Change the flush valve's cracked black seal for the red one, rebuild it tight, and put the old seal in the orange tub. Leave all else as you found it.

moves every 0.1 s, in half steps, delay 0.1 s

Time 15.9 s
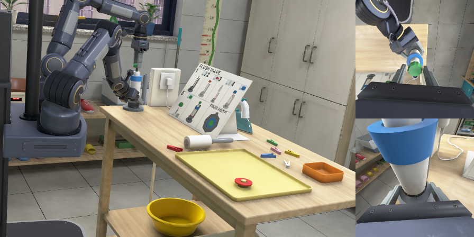C514 R459624809536555575590501456080e432534711 L458580807500600500471500596047e388506776

L499498497501608498500
L499498497501608498500
L497498496502610501500
L499498497502610501500
L499498497500610500500
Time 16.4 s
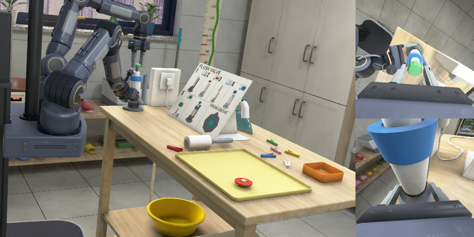C514 R459624809536555575590500456080e432534711 L458579807500600500568500574047e387507778

L498498499500610500500
L499498497501610498500
L499498497501608498500
L497498496500608500500
L497498496500610500500
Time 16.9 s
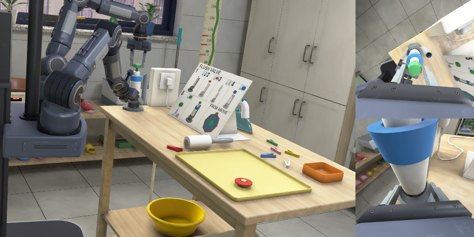C514 R459624809536555575590501456080e432534711 L458579807500600500598500480047e385508781

L499498497500600500500
L499498497500564500500
hold
hold
L498498499500500500479
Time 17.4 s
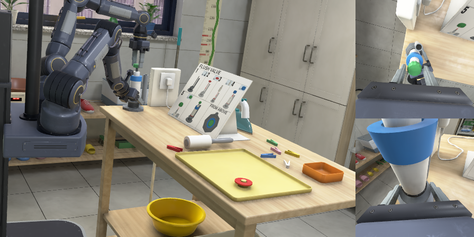C514 R459624809536555575590501456080e432534711 L458579807500600500562500421047e385509782

hold
L499498497
hold
hold
hold
